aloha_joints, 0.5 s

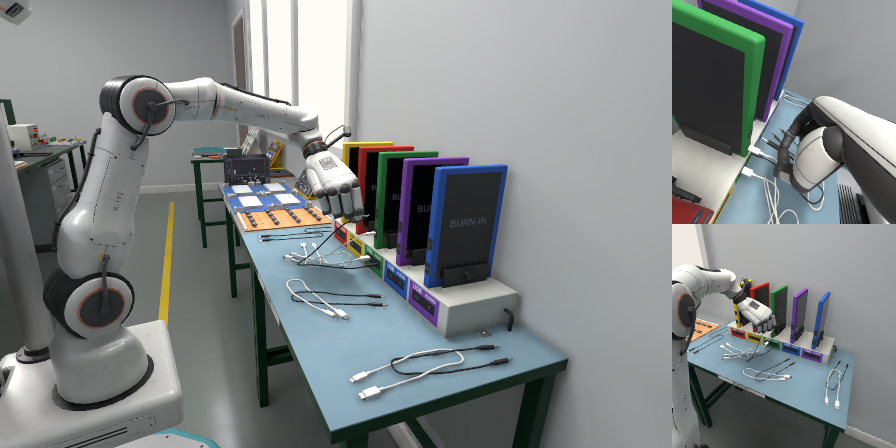R joints -20 15 86 -73 104 97, 643 45 159, 29 -4 -96, -13 -99 0, 0, tips 24 55 155, 27 74 157, 9 64 89, -14 61 80, -31 59 72. Torso joints 272. Base. Camera 150 -748 452, 47 83 -30, 88 -48 2
[-0.357, 0.261, 1.504, -1.268, 1.811, 1.690, 0.00, 0.024, 0.055, 0.155, 0.027, 0.074, 0.157, 0.009, 0.064, 0.089, -0.014, 0.061, 0.080, -0.031, 0.059, 0.072, 0.272, 0.000, 0.000, 0.000]

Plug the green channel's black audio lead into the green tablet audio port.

[-0.347, 0.289, 1.462, -1.257, 1.803, 1.672, 0.00, 0.025, 0.062, 0.152, 0.029, 0.067, 0.154, 0.009, 0.064, 0.088, -0.014, 0.061, 0.080, -0.031, 0.059, 0.071, 0.272, 0.000, 0.000, 0.000]
